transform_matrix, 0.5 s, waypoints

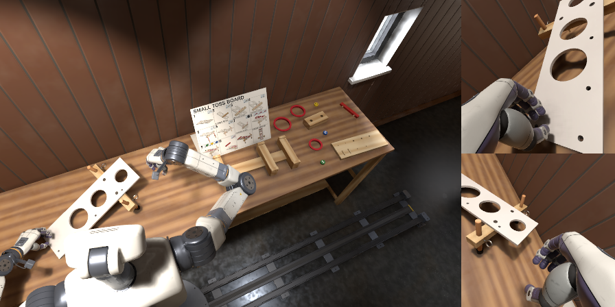R 450 -194 300, 0 -1 -100, 82 57 -1, 34, tips 15 22 124, 21 71 125, 4 71 126, -12 72 121, -28 74 110. L 442 334 56, 16 -26 -95, -86 45 -26, 14, tips 15 -32 124, 21 -62 125, 4 -61 125, -12 -62 121, -27 -64 109. Base. Camera -193 -158 1362, 48 -27 -84, -41 -91 6
right matrix: -0.571 0.821 0.000 0.450 0.821 0.571 -0.014 -0.194 -0.012 -0.008 -1.000 0.300; gripper: 0.034; thumb: 0.015 0.022 0.124; index: 0.021 0.071 0.125; middle: 0.004 0.071 0.126; ring: -0.012 0.072 0.121; little: -0.028 0.074 0.110
left matrix: -0.492 -0.856 0.157 0.442 -0.858 0.447 -0.255 0.334 0.149 -0.260 -0.954 0.056; gripper: 0.014; thumb: 0.015 -0.032 0.124; index: 0.021 -0.062 0.125; middle: 0.004 -0.061 0.125; ring: -0.012 -0.062 0.121; little: -0.027 -0.064 0.109
base: 0.000 0.000 0.000

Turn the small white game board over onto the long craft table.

right matrix: -0.574 0.819 0.001 0.450 0.819 0.574 -0.011 -0.194 -0.010 -0.006 -1.000 0.300; ring: -0.012 0.071 0.121
left matrix: -0.492 -0.856 0.158 0.446 -0.858 0.446 -0.253 0.329 0.147 -0.260 -0.954 0.035
